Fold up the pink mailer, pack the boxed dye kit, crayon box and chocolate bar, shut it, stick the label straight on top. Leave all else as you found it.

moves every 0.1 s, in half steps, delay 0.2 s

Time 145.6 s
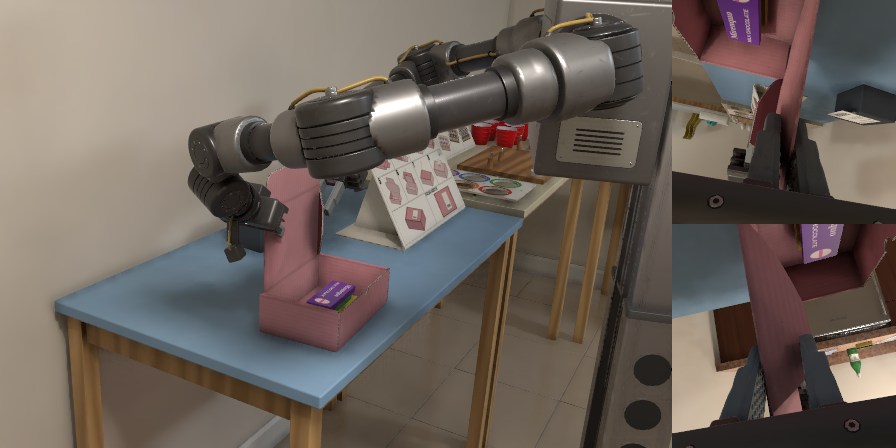C519 R496613594466558426590498457022e553554695 L479613562537558573410501544008e503548476

hold
R501500506500500500500
hold
R502500504500500500494
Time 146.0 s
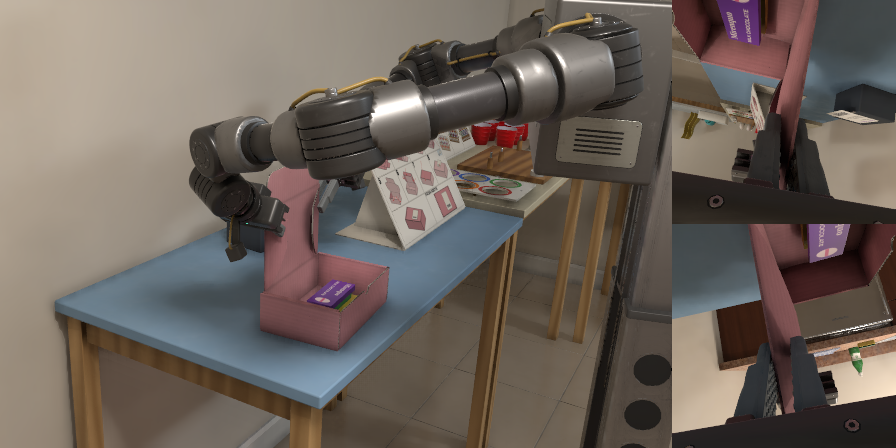C519 R495613596466557426590498457012e554553696 L479613563536558573410501544008e503549476

R502500504500500500494
hold
hold
hold
hold
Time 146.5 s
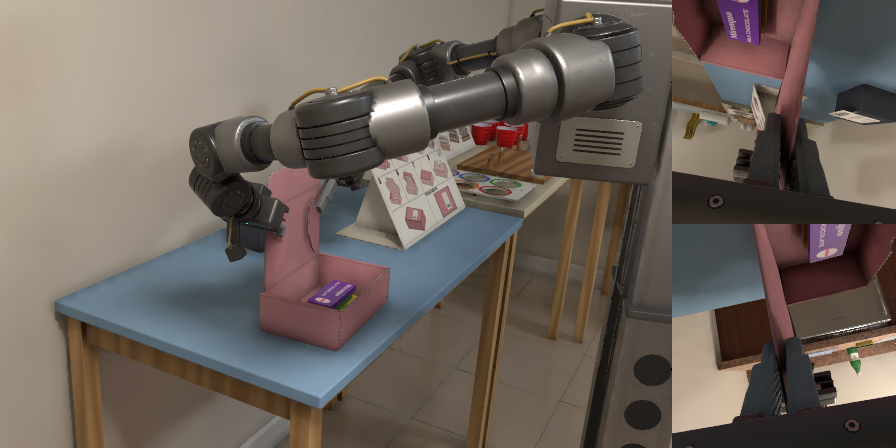C519 R495613596466557425591498458006e554553696 L479613563537558573410501544008e503549476

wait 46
R518502496510502518500 L510504489508496518500
R534506492518502536500 L526506480517496534500
R544510485521502543500 L536510473520496541500
R542514486521502543500e524540505 L534514474521496543500
R538518488521502543500 L531518476523496542500
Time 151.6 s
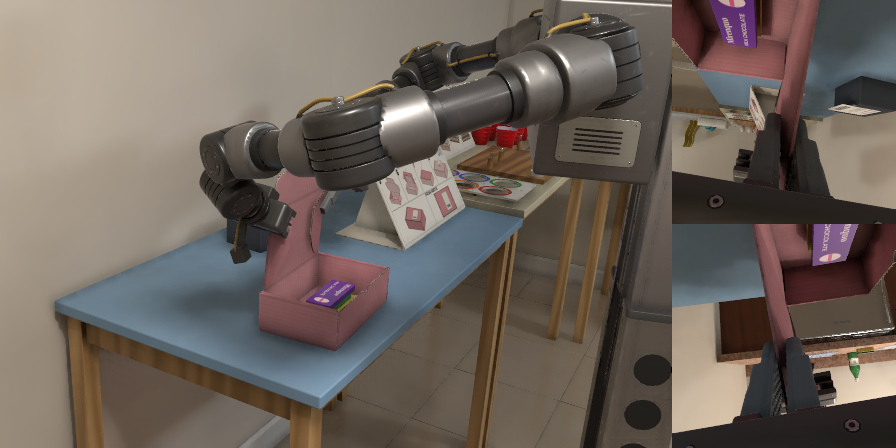C519 R498613595459557429590512458006e556555697 L482613561530557576411487544008e507551467

R536520488519502544500 L530520478522496540500
R536522488519502544500 L530522478522498540500
R536526488519502544500 L530526478522498540500e554528450
R533528490521502543500 L528528479522496540500e552530460
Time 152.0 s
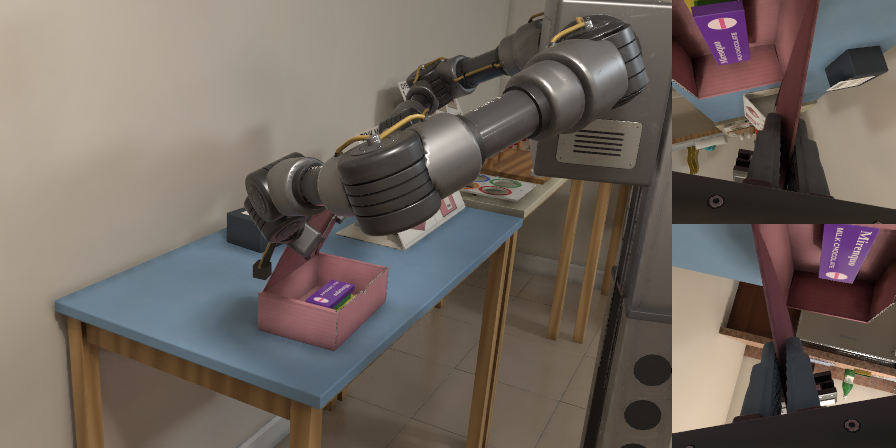C519 R505616591441551437580546462006e562566697 L489616558512552585421453539008e519558451

R531532491521502543500 L526532480522496540500
R527534492519502544500 L522534481522498540500
R524534496518502540500 L520534485521498539516
R515522500511502526500 L510522489515496524500
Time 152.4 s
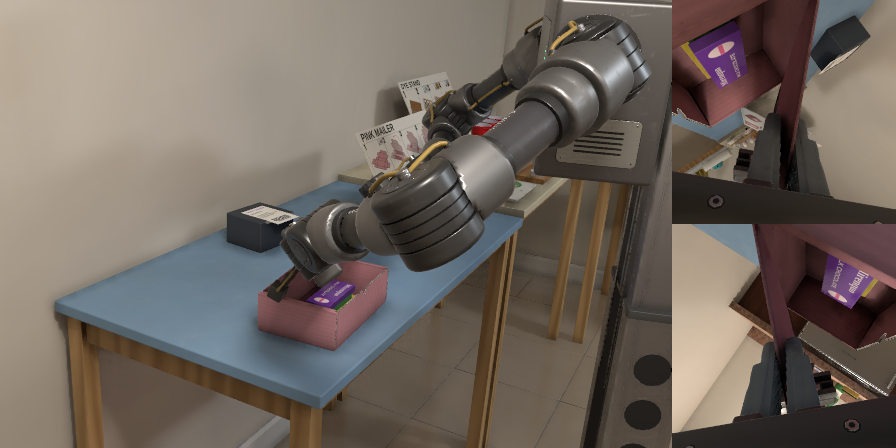C519 R512622588427539444561574472006e573586691 L496622554498540592440426531008e529564443

R506510504505502511500 L503510492
Re501502497 L499500498503498501500
L500498496
L505486461
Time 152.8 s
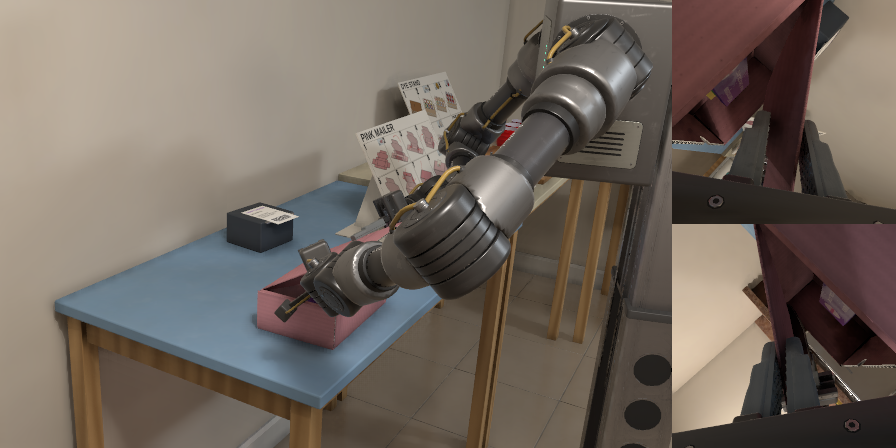C519 R515626587420529447545587479006e582596686 L498627552490529595455413522024e535570441

L508476420
R503502501 L511470401
L511464410498500496491
L508438464486496484500
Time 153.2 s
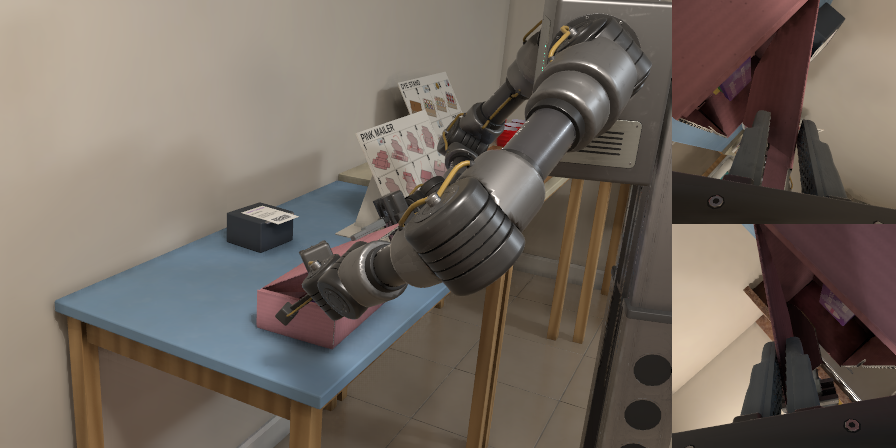C519 R515626587420529447545587479006e581596685 L499624544489529595455413522024e539566435

L510414522472492471486
L525420566462490464500
L542446580460488463500e435470535
L557480589460488463500
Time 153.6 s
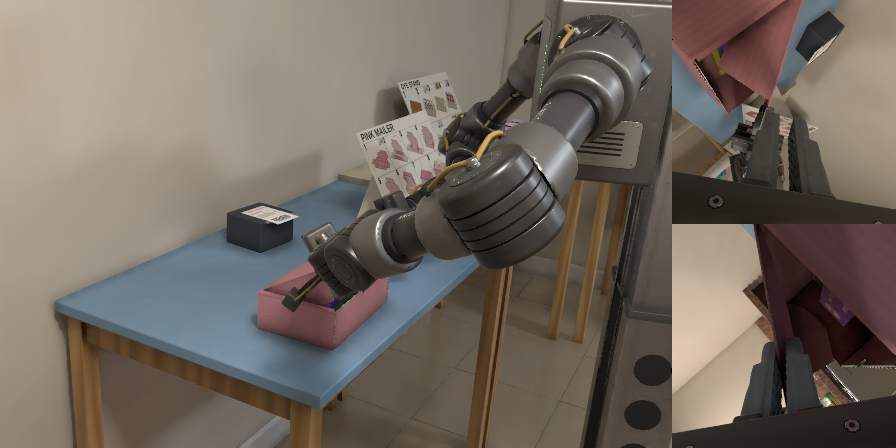C519 R515626587420529448545587479006e581595686 L501611535490539591445421528009e543553427

L566504595461488465497
L570514600462488464500
L572514599463488466495e379492658
L574514599462488464500e387474685
